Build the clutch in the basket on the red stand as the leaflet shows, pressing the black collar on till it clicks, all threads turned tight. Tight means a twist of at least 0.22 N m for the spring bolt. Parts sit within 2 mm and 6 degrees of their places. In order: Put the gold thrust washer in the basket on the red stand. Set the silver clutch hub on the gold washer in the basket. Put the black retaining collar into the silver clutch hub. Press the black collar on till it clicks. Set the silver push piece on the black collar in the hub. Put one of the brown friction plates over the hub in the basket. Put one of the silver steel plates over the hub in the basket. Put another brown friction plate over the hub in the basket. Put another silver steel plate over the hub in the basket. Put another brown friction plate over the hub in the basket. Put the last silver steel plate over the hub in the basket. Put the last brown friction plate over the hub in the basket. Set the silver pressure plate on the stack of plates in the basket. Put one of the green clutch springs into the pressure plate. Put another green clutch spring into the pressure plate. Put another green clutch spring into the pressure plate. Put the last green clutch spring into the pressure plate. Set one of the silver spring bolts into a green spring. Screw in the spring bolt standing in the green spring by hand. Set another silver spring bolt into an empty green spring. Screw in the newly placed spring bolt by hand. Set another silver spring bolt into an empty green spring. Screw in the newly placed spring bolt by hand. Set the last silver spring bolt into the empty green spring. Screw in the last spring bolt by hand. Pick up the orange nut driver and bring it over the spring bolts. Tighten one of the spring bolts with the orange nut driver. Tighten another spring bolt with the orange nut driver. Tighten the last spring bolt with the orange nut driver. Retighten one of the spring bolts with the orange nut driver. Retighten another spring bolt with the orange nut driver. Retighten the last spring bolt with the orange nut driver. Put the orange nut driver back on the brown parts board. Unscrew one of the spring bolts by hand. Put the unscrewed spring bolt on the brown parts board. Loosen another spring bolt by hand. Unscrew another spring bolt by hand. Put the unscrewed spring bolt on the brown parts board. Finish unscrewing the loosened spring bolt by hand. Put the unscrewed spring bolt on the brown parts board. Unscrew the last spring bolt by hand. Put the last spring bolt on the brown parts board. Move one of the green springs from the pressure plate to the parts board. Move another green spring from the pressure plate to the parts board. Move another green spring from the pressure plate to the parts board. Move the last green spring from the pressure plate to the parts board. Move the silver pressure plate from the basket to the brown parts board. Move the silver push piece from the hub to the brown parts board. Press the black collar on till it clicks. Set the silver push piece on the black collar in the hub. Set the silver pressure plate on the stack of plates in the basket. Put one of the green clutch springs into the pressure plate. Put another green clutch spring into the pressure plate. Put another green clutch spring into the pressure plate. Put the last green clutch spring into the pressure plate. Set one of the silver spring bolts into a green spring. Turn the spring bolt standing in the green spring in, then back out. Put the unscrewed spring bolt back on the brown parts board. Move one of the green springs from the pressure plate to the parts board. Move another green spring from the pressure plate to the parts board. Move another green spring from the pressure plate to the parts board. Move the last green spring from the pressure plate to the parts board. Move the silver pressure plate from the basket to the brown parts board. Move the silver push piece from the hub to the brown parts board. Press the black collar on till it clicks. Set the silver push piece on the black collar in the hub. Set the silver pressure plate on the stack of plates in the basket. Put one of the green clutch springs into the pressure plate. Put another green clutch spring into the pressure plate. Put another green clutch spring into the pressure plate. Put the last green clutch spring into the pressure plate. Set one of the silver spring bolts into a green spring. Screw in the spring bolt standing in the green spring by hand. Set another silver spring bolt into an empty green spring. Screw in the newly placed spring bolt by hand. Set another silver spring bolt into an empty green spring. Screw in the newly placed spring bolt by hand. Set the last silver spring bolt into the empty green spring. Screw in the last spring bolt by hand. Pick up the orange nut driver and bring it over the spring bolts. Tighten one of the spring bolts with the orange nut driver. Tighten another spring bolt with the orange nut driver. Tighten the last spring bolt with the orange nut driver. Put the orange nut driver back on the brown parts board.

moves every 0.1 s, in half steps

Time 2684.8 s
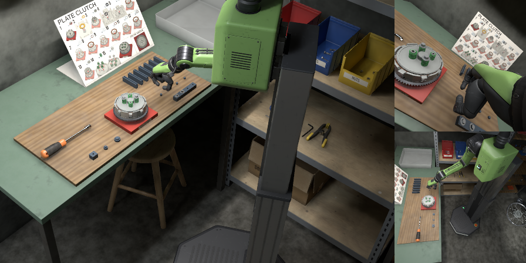C543 R478836676500600502422499562008t518531606i518564608m507544574r490540566e571781653

R419464440498482500500
R421464442498482500500
R429466448498482500500
R448474461498486500500
R468482474498492500500
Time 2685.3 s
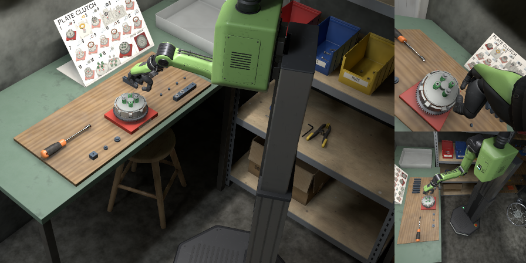C543 R459827663500600501413500550008t518531606i518564608m507544574r490540566e554788641

R485492487
hold
R500500498
R500500498500500500500
hold
hold
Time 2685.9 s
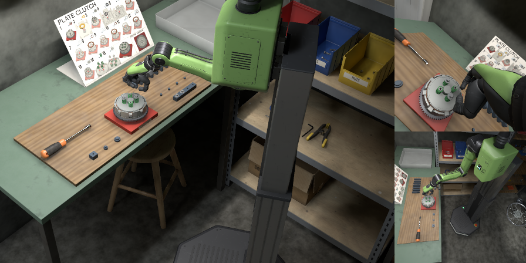C543 R457826661500600500412500548008t518531606i518564608m507544574r490540566e551789640

hold
R498506496500496500500
R497514490502494502500
R497520488502492502500
R497524488500494502500
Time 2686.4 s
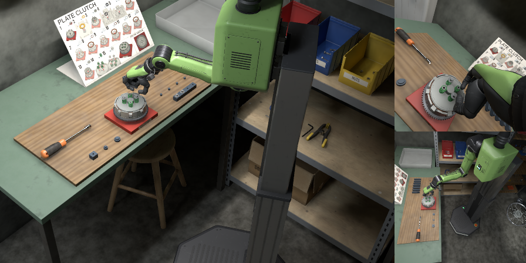C543 R457829659499600501411499545008t518531606i518564608m507544574r490540566e552789638

R498520492500496500500
R498514496
R498510500500500498500
R498508500
hold
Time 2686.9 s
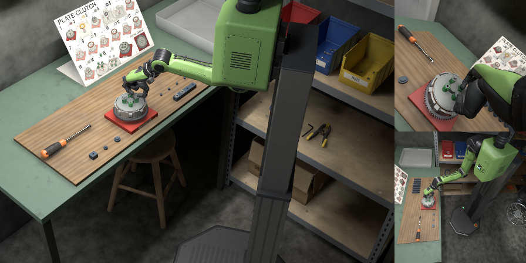C543 R456833658500600500410500544008t518531606i518564608m507544574r490540566e551789637

hold
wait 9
Rt500505500i501495500
hold
Ri501495500
Rt500497500i500495500
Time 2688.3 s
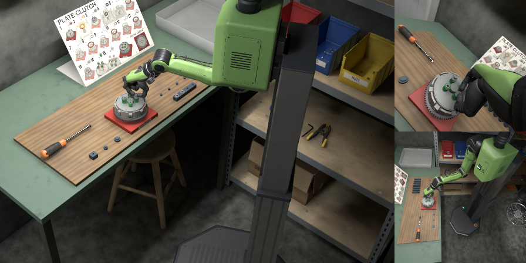C543 R457832658500600500410500544001t517535607i519559608m507544574r490540566e551789637

Ri500495500
R500502500i500495500
Ri501495500
Rt500502499i500499499
Rt501505498i501497497m500500497r500500498
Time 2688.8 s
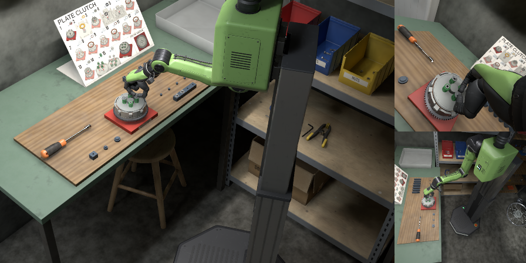C543 R456833659500600500410500544001t517532606i519554608m507544574r490540566e551789637

Rr500500497
Rt501505499i501495498m500500497
Rt500504498i501494497m500500497r500500497
Rm500500497r500500497
Rm500500497
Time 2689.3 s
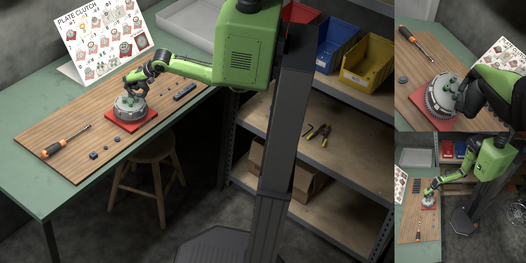C543 R457832658500600500410500544000t518534606i519555608m507544569r490540561e551789637

Rm500500497r500501497
hold
Rm500500497r500501497
hold
hold
Rm500501498r500501499
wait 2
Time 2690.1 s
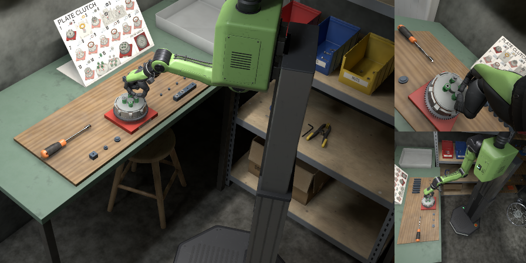C543 R457832658500600500410500544001t518534606i519555608m507545563r490543556e551789637

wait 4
Rt501503498i501498498m500500501r500500501
Rt500498500i500504500m500500502r500499502
Ri500505500m500500503r500499503
Rm500500503
Rt501499500i499502500r500500502
Rm500500502
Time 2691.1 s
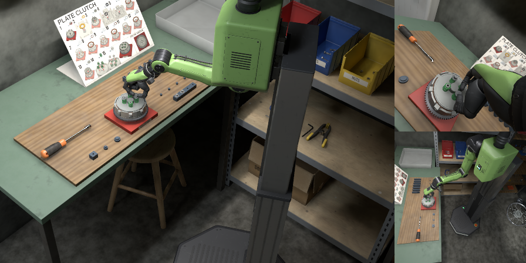C543 R457833658500600500410500544005t518532606i518560608m507545567r490542560e552789637

Ri499499500r500500502
Rt500502499i500496499m500500502
Rt500506498i501492498
Rt500508498i501490498
Rt499507499i501492498
Rt499507498r500500501
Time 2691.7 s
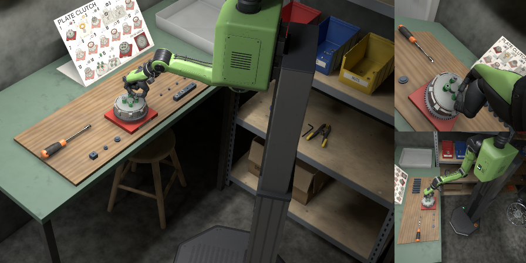C543 R457832658500600500410500544001t518534606i519555609m507545569r490542561e551789637

Rt499507497i502493496
R500502500t499507496m500500501
Rt498508496
Rt498508497i502492496
Rt498509497
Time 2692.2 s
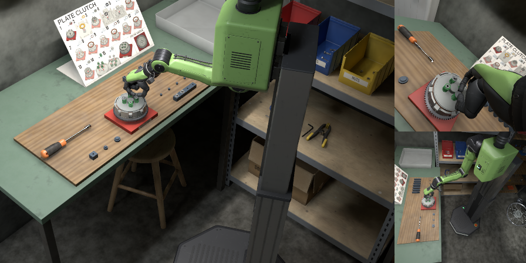C543 R457832658500600500410500544000t516535606i521555609m507545569r490542562e551789637

hold
Ri498492496
Rt497501499i502499499
Rt495499499i504501500
Rt495499499i504502500
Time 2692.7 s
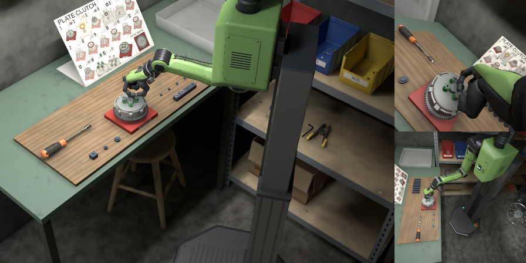C543 R457832658500600500410500544000t511536606i526553608m507545570r490542562e551789637

Rt499498500i501504500
Rt504497500i496504500
Rt508497500i492504500
Rt509497500i492503500
Rt506500499i495499499
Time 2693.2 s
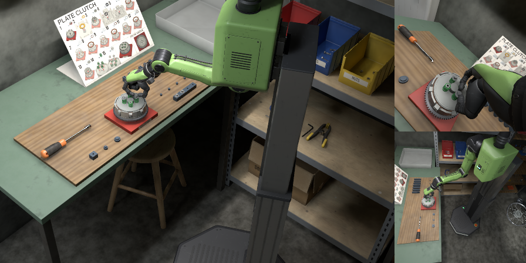C543 R457833658500600500410500544005t516532606i520560609m507545570r490542562e551789637

Rt503504499i499494498
Rt501508498i501490497
Rt499508498i502491497
hold
Rt498507497
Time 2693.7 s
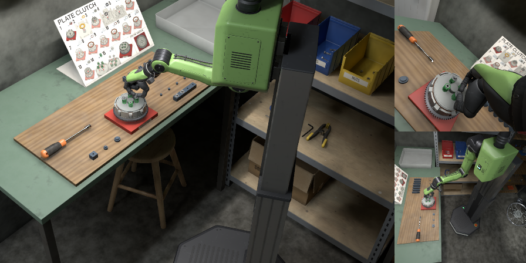C543 R457832658500600500410500544000t518535606i519556609m507545570r490542562e551789637

hold
Rt498507496i502492496
Rt498508496
Rt498509497i501491497
Rt498509497i499492496
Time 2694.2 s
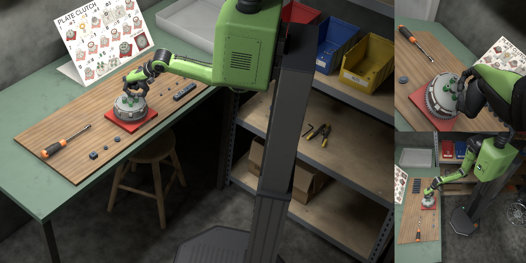C543 R457832658500600500410500544000t515535607i524554609m507545570r490542562e551789637

Ri498492496
Rt496502499i501498499
Rt495500499i503501499
Rt494499499i503503500
Rt498498499
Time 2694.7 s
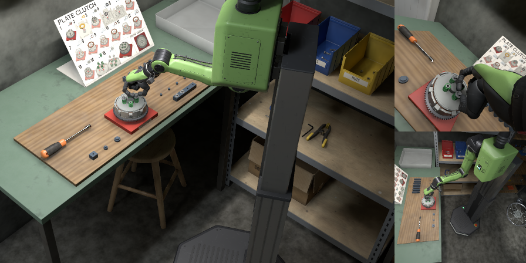C543 R457833658500600500410500544000t508536606i527555608m507545570r490542562e551789637

Rt503497500i498504500
Rt508497500i494504500
Rt510497500i492503500
Rt507499500i494500500
Rt503503499i497496499
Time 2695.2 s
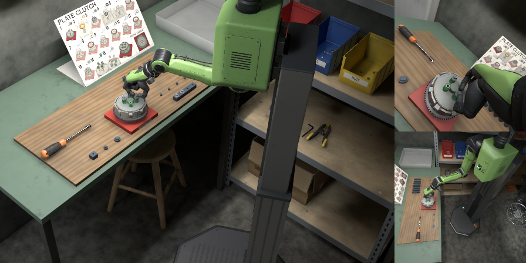C543 R457833658500600500410500544004t519532606i519559609m507545570r490542562e551789637

Rt501506498i500492497
Rt500508498i501491497
Rt499507498i502492497
Rt498507498
Rt498507497i502492496
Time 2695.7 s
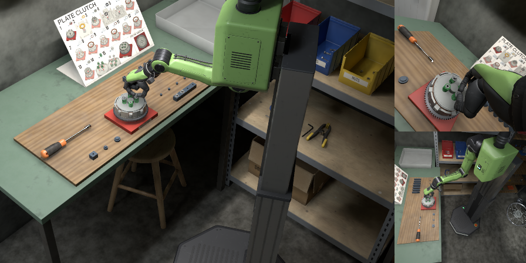C543 R457832658500600500410500544000t517535607i520556609m507545570r490542562e551789637

Rt498507497
Rt498508496i501492496
hold
Rt498509496i501491496
hold
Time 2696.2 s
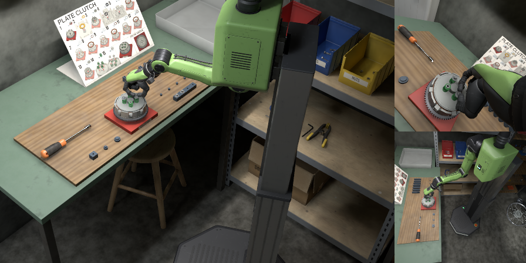C543 R457832658500600500410500544000t514536607i523554609m507545570r490542562e551789637

hold
Rt496501499i502500499
Rt494499499i503502499
Ri503503500
Rt500497500i500504500
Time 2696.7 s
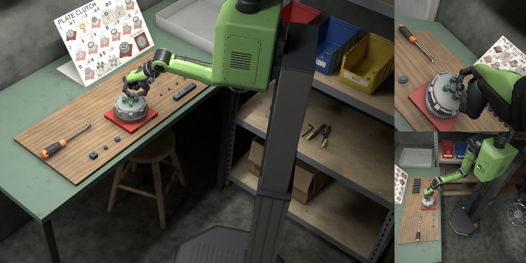C543 R457833659500600500410500544000t508535606i527555608m507545570r490542562e551789637

Rt506497500i495504500
Rt510497500i492504500
Rt509499500i493502500
Rt505501500i496498500
Rt501505499i499493499
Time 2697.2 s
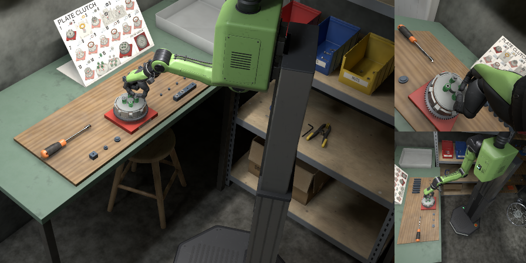C543 R457833658500600500410500544003t519533606i518558608m507545570r490542562e552789637

Rt500508498i501490498
Rt499507498i502491497
Rt499507497
Rt498507497
Rt498508496
Rt497508496
